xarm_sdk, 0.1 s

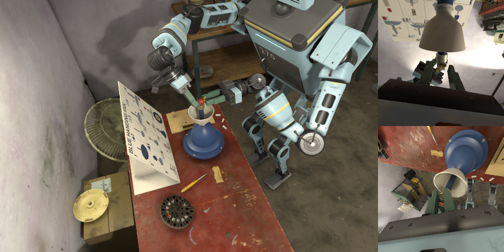R 585 43 1039, -27 53 -80, -19 -85 -50, 14. L 534 55 1036, 98 -21 -1, 21 96 18, 35. Camera 958 695 1733, -31 -60 -74, -83 54 -9
right.set_servo_cartesian([584.9, 43.2, 1038.8, -148.3, 19.0, -1.0])
right.set_gripper_position(104)
left.set_servo_cartesian([533.6, 54.9, 1035.9, 92.0, 79.7, 79.6])
left.set_gripper_position(269)

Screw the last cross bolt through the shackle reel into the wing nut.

right.set_servo_cartesian([584.9, 43.1, 1039.1, -148.3, 18.9, -1.0])
right.set_gripper_position(0)
left.set_servo_cartesian([533.7, 54.9, 1037.0, 269.9, 71.1, 257.7])
